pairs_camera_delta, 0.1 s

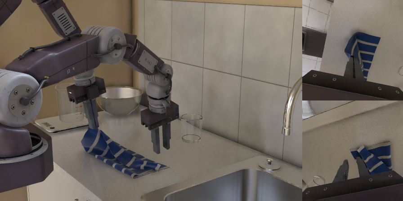R 33 147 1384, 5 87 49, -81 32 -49, 27. L -186 77 1412, 14 92 36, 76 -33 55, 2. Camera 575, 0 -96 -26

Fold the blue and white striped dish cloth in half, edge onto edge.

R: position x=+0 y=+0 z=+0 | L: position x=-1 y=-9 z=+15 grip=-2
